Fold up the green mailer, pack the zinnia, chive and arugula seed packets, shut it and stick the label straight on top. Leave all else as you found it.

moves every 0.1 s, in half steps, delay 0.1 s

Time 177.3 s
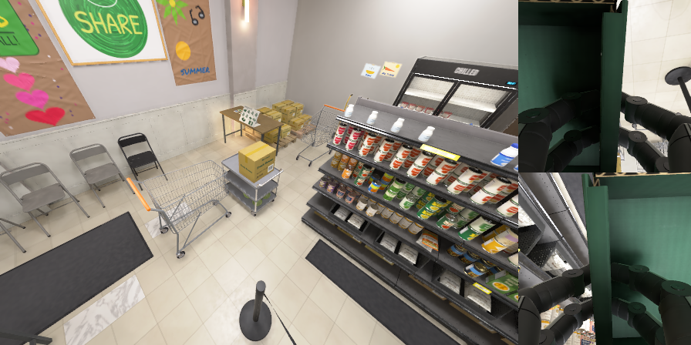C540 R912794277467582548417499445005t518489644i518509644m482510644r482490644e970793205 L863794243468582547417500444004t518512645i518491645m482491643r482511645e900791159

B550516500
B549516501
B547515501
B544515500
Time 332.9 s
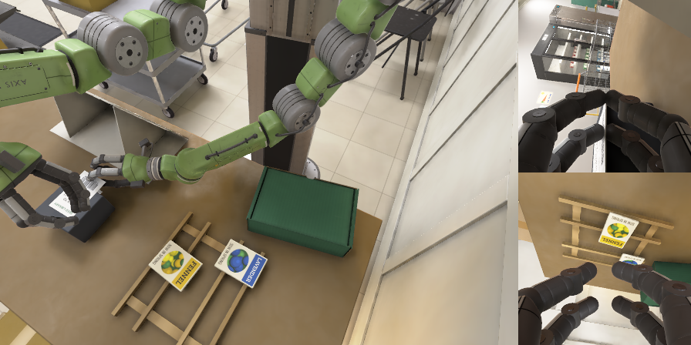C557 R414612300552581474528512595013t519486647i518515647m482514647r482486647e425580377 L390651346400508497508599514000t518507646i518494646m482493646r482507646e520626379

L502472498
L499462494
L497454487
L494448482
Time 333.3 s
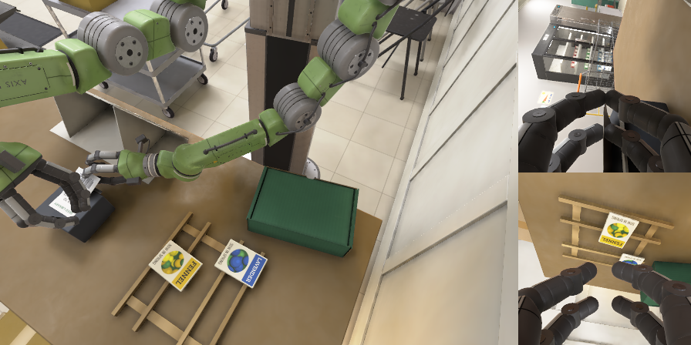C557 R414612300552581474528512595013t519486647i518515647m482514647r482486647e425580377 L389644344400508497508599514000t518507646i518494646m482493646r482507646e520625378

L492446480
L492448480
L505450479
L522454474
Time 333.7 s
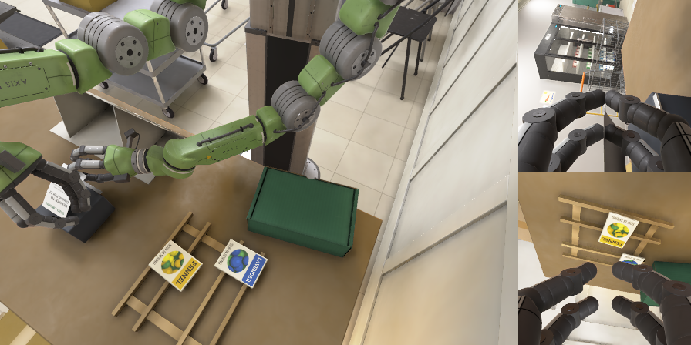C557 R414612300552581474528512595013t519486647i518515647m482514647r482486647e425580377 L387635341400508497508599514000t518507646i518494646m482493646r482507646e519622377

L547462472
L566470470
L574482472
L572490473
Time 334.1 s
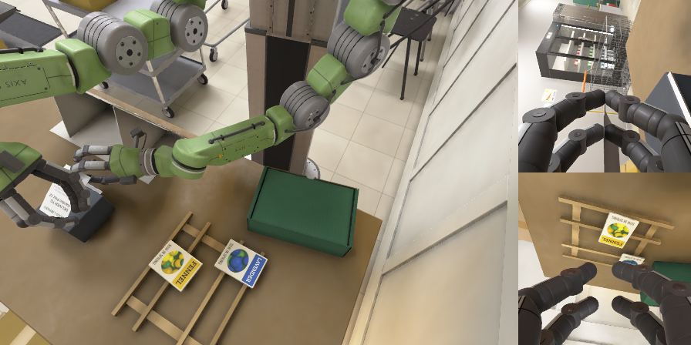C557 R414612300553581474528512595013t519486647i518515647m482514647r482486647e425580377 L398628334400508497508599514000t518507646i518494646m482493646r482507646e525622377

L571498475
L573500476
L575500476
Re498502498 L577498477e540502513
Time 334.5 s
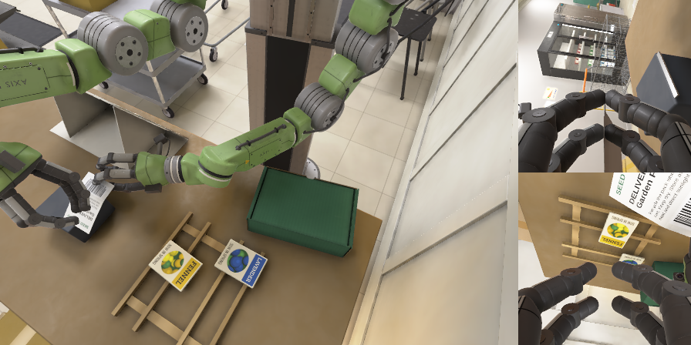C557 R414612300553581474528512595013t519486647i518515647m482514647r482486647e425580377 L413628329400508497508599514000t518507646i518494646m482493646r482507646e534625379

L581498476
L579498477
L551500485
L520498494
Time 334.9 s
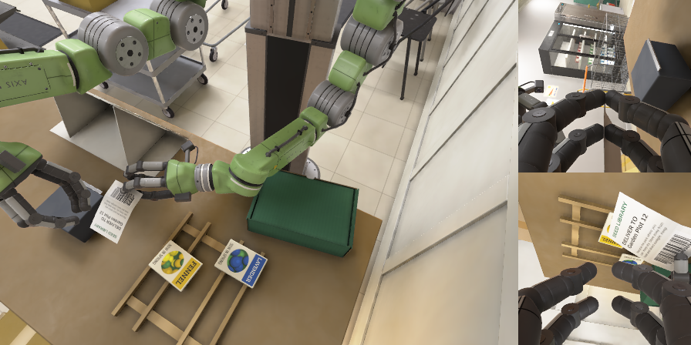C557 R414612300552581474528512595013t519486647i518515647m482514647r482486647e425581377 L429628324400508497508599514000t518507646i518494646m482493646r482507646e544626383

hold
hold
hold
hold
hold
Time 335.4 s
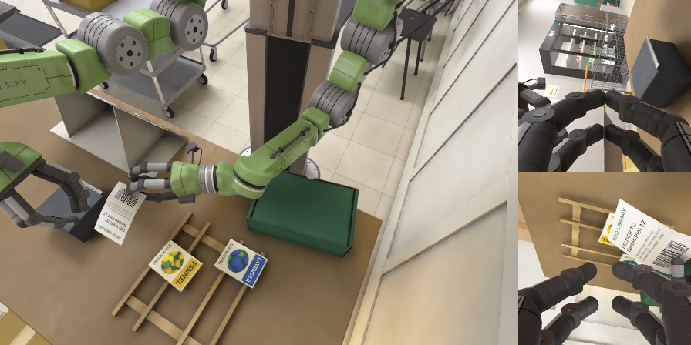C557 R414612300552581474528512595013t519486647i518515647m482514647r482486647e425581377 L429628324400508497508599514000t518507646i518494646m482493646r482507646e544626383

B495504500
B486512501
B475520502
B466528503
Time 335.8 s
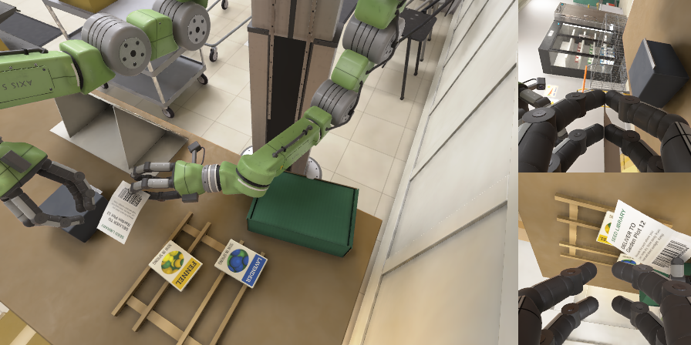C557 R419613302553581475528512595013t519486647i518515647m482514647r482486647e431581380 L434629326400509497508599514000t518507646i518494646m482493646r482507646e550626387

B458534504
B453539504
B450541504
B449542504
